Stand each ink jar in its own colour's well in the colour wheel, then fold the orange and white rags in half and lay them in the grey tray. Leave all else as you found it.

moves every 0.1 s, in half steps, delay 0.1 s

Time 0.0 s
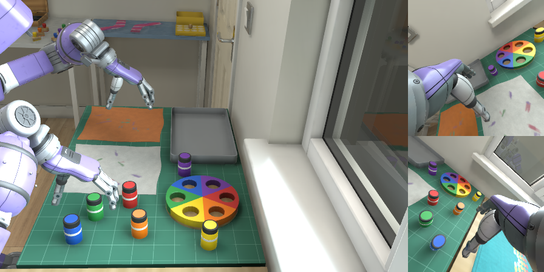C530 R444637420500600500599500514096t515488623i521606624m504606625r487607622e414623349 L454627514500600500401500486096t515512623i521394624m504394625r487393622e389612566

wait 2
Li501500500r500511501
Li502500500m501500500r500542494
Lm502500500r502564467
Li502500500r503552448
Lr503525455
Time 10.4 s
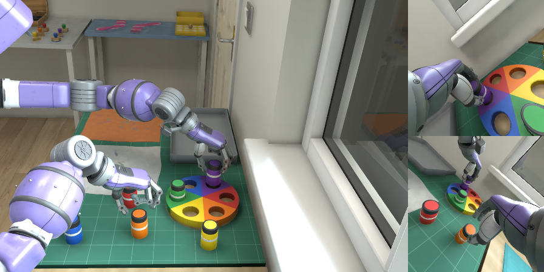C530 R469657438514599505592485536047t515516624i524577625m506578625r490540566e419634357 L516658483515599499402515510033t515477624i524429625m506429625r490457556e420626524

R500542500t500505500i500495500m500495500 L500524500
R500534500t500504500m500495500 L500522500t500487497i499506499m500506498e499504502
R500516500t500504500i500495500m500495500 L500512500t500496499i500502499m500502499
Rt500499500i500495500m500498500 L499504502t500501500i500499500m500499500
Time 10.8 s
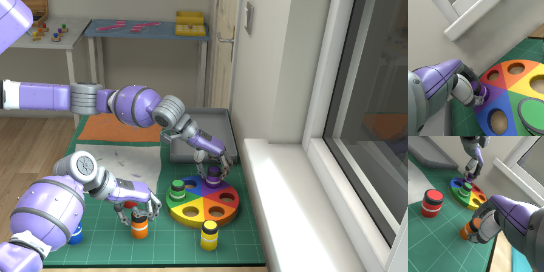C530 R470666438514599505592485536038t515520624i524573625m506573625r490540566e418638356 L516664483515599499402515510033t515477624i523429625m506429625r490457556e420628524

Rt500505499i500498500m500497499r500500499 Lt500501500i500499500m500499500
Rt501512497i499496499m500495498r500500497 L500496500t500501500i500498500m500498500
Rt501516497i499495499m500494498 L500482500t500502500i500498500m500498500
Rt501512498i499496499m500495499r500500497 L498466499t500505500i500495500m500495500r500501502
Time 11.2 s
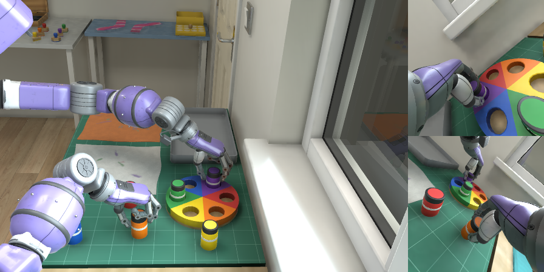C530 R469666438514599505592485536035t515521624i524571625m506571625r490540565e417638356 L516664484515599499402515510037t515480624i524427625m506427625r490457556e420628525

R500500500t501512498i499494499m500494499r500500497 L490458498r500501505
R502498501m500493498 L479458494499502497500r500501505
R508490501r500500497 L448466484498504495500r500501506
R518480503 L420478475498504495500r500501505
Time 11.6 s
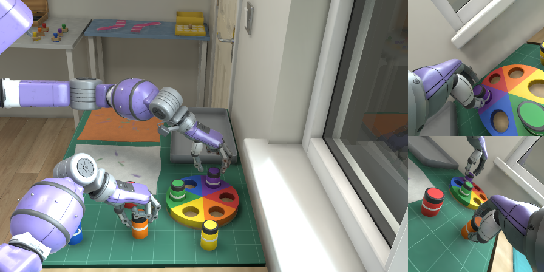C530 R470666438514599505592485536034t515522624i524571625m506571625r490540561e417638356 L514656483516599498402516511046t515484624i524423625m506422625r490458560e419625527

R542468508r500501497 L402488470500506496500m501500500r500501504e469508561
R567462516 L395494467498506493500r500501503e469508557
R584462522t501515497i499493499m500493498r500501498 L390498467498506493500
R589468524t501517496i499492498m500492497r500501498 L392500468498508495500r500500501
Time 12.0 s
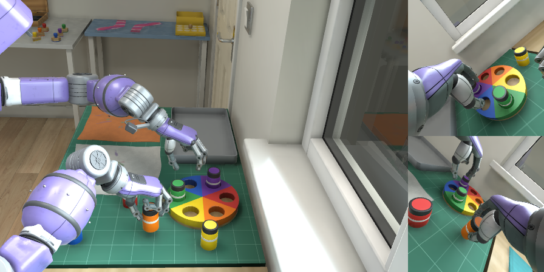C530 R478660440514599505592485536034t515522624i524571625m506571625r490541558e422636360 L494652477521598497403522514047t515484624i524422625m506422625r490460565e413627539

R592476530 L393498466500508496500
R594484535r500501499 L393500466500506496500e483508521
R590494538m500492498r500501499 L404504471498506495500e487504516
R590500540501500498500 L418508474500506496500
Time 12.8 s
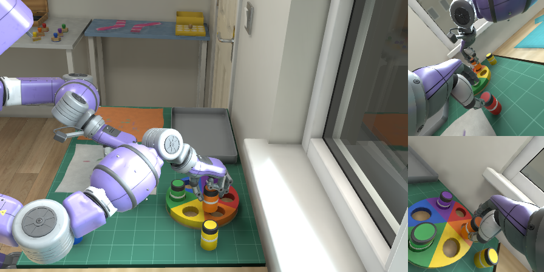C530 R514656453513599505592486536033t515522624i524570625m506571625r490543555e436630388 L460653466529595494407530521047t515484624i524422625m507422625r490460566e407631547

R508502501
hold
R500500500
hold
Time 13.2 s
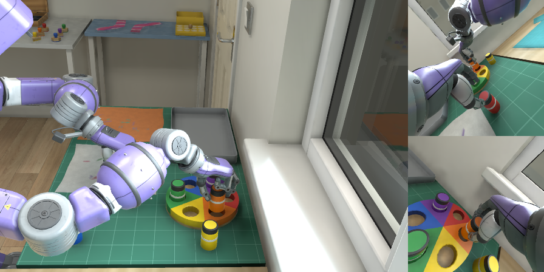C530 R517656454514599505592485536033t515522624i524570625m506571625r490543555e436629391 L459653466528596494407529522047t515484624i524422625m507422625r490460566e407631547

R500502500 L500502500
R502508501 L501516498
R502516501 L501534498t500498500i500502500m500502500
R499524502 L500546500t500495500r500500499
R500528500 L499552502t500498500r499500500
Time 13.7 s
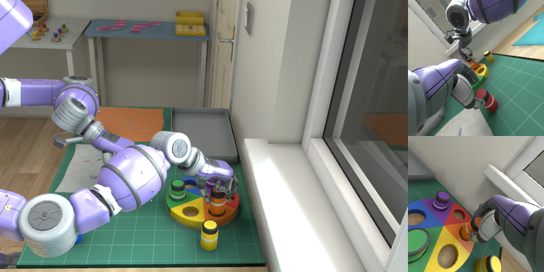C530 R518659454514599505592485536033t515522624i524570625m506571625r490543555e436630391 L459658466528596494407529522046t515484624i524423625m507423625r490460566e407633547

R500526500 L498544499t500495500i500505500m500505500r499500500
R500520500t501513497i499494499m500494498 L498532499t500496500m500505500r500500501
R500512500t500504500i500498500m500498500 L500516500i500505500m500505500r501500500
R500508500t500499500i500501500m500501500 Lt500501500i500502500m500501500e499494504
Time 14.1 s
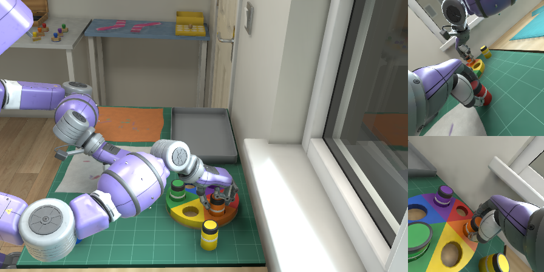C530 R518664454514599505592485536034t515522624i524571625m506571625r490543555e436633391 L459666466529596494407529522037t515479624i524427625m507427625r490460566e405639547

R500502500t500499500i500501500m500501500 Lt500494499i500503500m500503499r500500499
R500496500t500498500i500502500m500502500 L500504500500500500500t501487498i499505499m499506498r500500497
R500482500t500498500i500502500m500502500 Lt501482496i499508498m499508497
R501466498t500495500i500505500m500505500r500499502 L500502500r500500497
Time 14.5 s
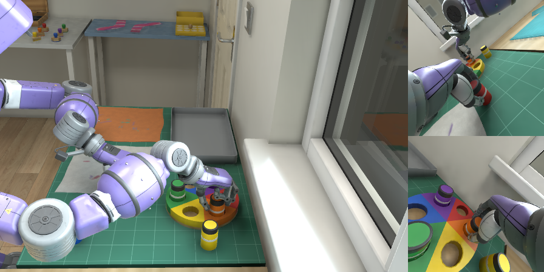C530 R517664454514599505592485536038t515520624i524573625m506573625r490543555e435633391 L459666466529596493407530521035t515478624i524428625m506428625r490460564e405638548

R499458491t500496500r500499505 Lt501483496i499509498m500509498r500500497
R496456477500502500500r500498508 L502500501
R489466446500504500500r500498507 L510490506r500500497
R483478418500506500500i500501500r500499505e483504435 L524478516
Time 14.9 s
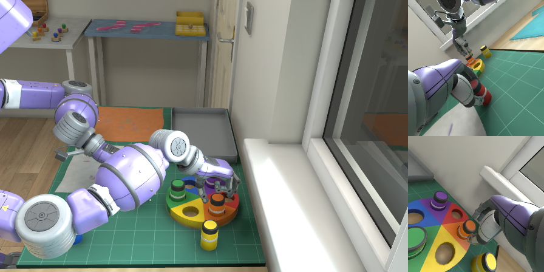C530 R517655451514599505592485535047t515516624i524577625m506578625r490541562e436629389 L459666466529596493407529522034t515478624i524428625m506428625r490460561e405638548

R482492409500508500500 L548466532r500499497
R482498420500506500500r500500502 L570460547500498500500
R487502445499504502500 L586460553
R494500472 L593464547r500499498
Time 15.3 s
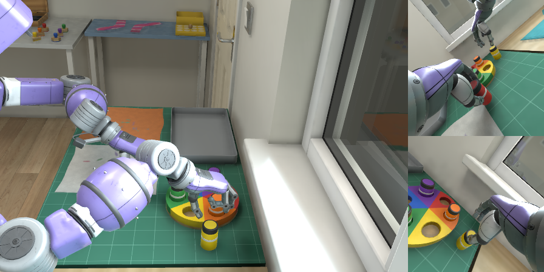C530 R513653433515599505594484531047t515515624i524578625m506578625r490540565e431630375 L471659473528596494407529521034t515478624i524428625m506428625r490459558e404634550

L601470538498498499500e518474486
L605476522e529476471
R500502500 L604486494501498498500r500499499e543482446
L601494467
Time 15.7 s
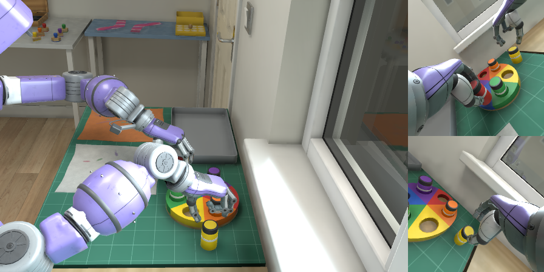C530 R513653431514599504594485530047t515515624i524578625m506578625r490540566e430630372 L493653480528596493406529520034t515478624i524429625m506428625r490458556e408629547

L597506450501498498500
L596514448
L590516462501498498500
L584512477
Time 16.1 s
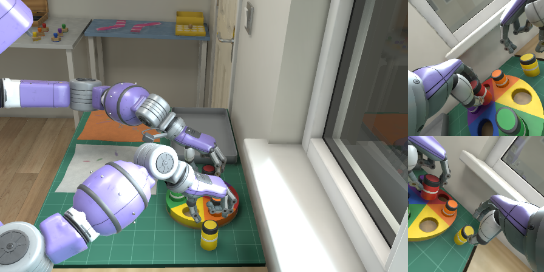C530 R513653431514599504594485530047t515515624i524578625m506578625r490540566e430630372 L514655471528596494406529519034t515478624i524429625m506428625r490457556e418627529

L558508490
L534504496
L513500499501498498500
hold
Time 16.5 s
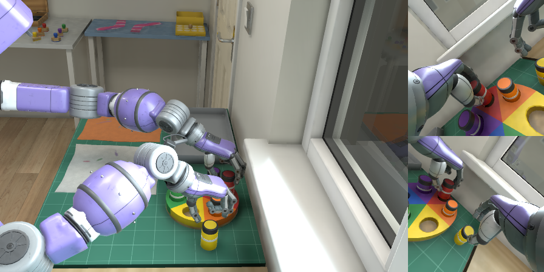C530 R513653431514599504594485530047t515515624i524578625m506578625r490540566e430630372 L525656470528596494406529518034t515478624i524429625m506428625r490457556e423625514

L501500498
hold
hold
L500510500
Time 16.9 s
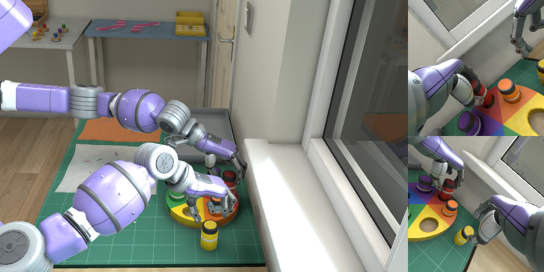C530 R513653431514599504594485530047t515515624i524578625m506578625r490540566e430630372 L525656469529596495406529518034t515478624i524429625m506428625r490457556e423625513

L499518502
L499526502
L500526500
L500526500
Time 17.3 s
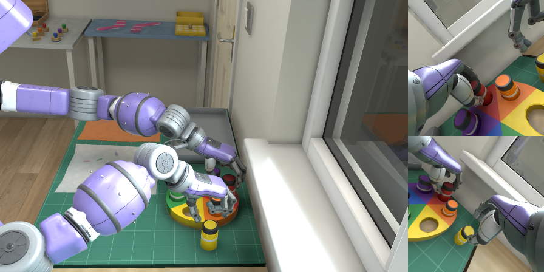C530 R513653431514599504594485530047t515515624i524578625m506578625r490540566e430630372 L525660470529596495406529518034t515478624i524429625m506428625r490457556e423627513

L500520500t501487497i499507499m500507498
L500512500t500496499i500502499m500502499
L498506499t500501500i500499500m500499500
Lt500501500i500498500e500494504
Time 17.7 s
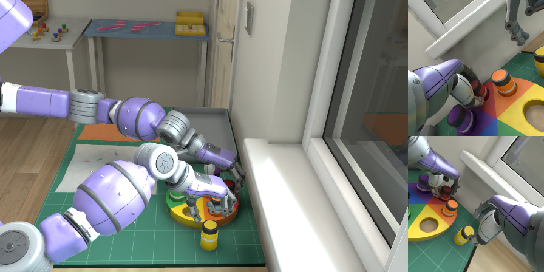C530 R513653431514599504594485530047t515515624i524578625m506578625r490540566e430630372 L525664469529596495406530518036t515479624i524428625m506428625r490457556e422629513

L500498500t500502500i500498500m500498500
L502484501t500502500i500498500m500498500
L500470500t500505500i500496500m500495500r500501502
L493462497t500504500m500496500r500501505
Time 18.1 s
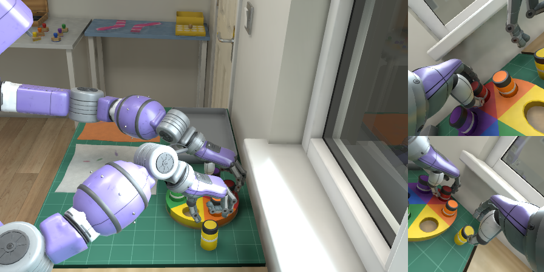C530 R513653431514599504594485530047t515515624i524578625m506578625r490540566e430630372 L525662469529596495406529518041t515481624i524425625m506425625r490457556e423628513

L483462493500502500500r500501506
L458464486499504502500r500501505
L432470475500506504500r500501505
L414476468502506505500r500501504e486496552
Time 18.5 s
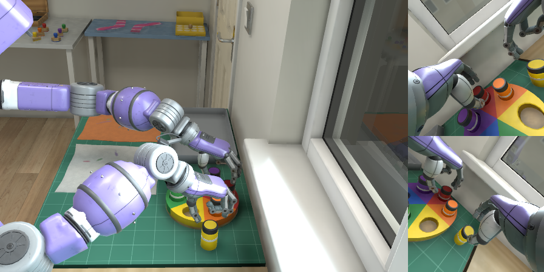C530 R513653431514599504594485530047t515515624i524578625m506578625r490540566e430630372 L519654467528596494406529519047t515484624i524423625m506422625r490459562e422625517

L403482464502506505500r500501503e485494548
L401488463502508505500e486498540
L401492463500508506500r500500501e488500532
R500500500 L399496462500508506500
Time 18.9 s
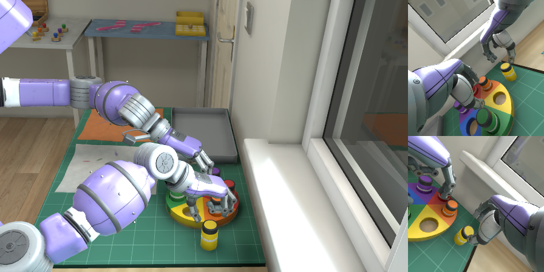C530 R513653431514599504594485530047t515515624i524578625m506578625r490540566e430630372 L498650460526596494407526525047t515485624i524423625m506422625r490460566e419625528

R500502500 L397498462502508507500
R500516500 L399502462502506507500
R500532500t500502500i500498500m500498500 L400504460502506505500e499498502
R500546500t500505500i500497500 L402506459502508505500e502498494
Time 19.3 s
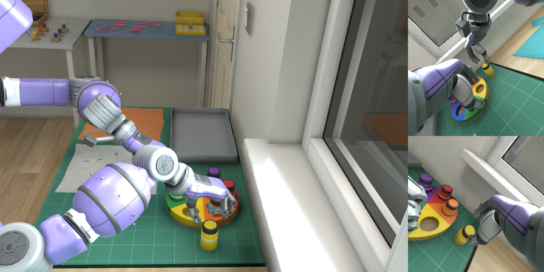C530 R513656431514599504594485530047t515515624i524578625m506578625r490540566e430630372 L476650452522597493407523529047t515485624i524423625m506422625r490460566e417626532

R500550500t500502500i500498500 L402508459502508507500e505502487
R501546498t500505500i500495500m500495500 L400510459502508507500e508504480
R501532498t500505500i500495500m500495500 L401510457502508505500e511502472
R500516500i500495500m500495500 L402510455502506505500e515500463
